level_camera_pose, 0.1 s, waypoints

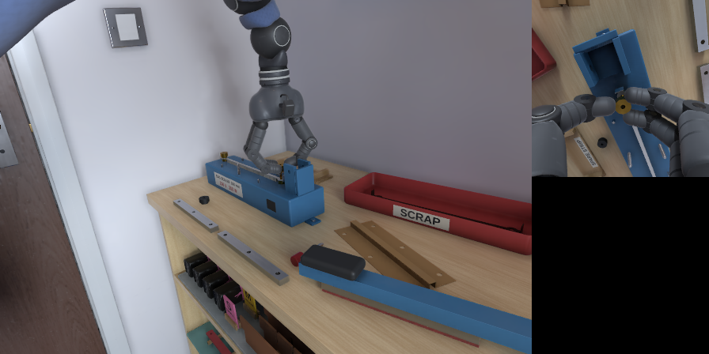R 10 248 705, 0 100 0, -98 0 -21, 8, tips 0 -17 158, 15 14 160, -15 14 160. Camera 339, -3 35 94, 100 10 0
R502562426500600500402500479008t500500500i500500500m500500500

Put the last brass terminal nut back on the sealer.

R502563427499600500402499479000t500503499i500497498m500499499
